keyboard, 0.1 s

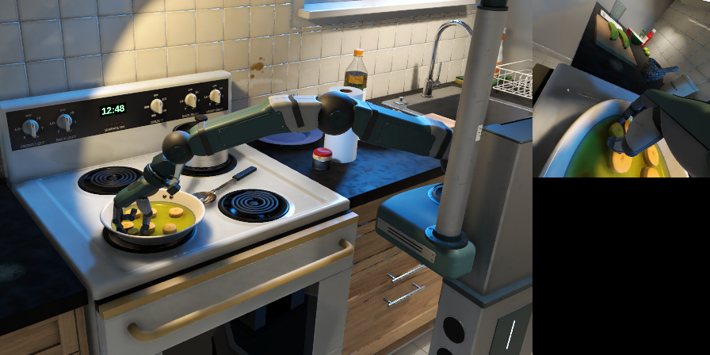R -289 686 1158, 0 100 1, -100 0 -8, 16, tips 15 25 124, 15 69 126, 7 43 71. Base. Camera 725, 2 42 91, 100 -4 0

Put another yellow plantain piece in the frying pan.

> x1 middle 0 0 1
